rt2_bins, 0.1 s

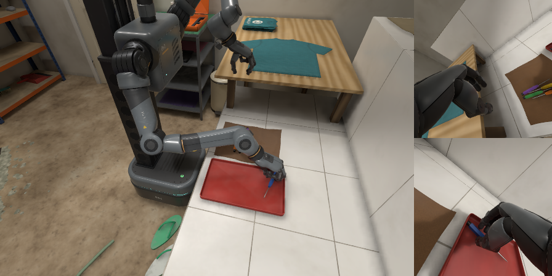R 632 -263 31, 15 -1 -99, 99 -6 15, 18, tips 17 29 123, 25 64 125, 6 64 124, -13 40 66. L 427 76 300, 0 9 -100, -98 -20 -2, 42, tips 17 -18 124, 26 -76 125, 6 -76 124, -13 -40 67. Base. Camera 539 -856 770, -21 69 -69, 96 27 -2

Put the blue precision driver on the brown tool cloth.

0 133 127 129 127 139 128 207 128 128 128 128 128 128 128 128 128 128 128 128 128 128 128 128 128 128 144 128 128 128 128 128 128 128 128 128 128 128 128 128 128 128
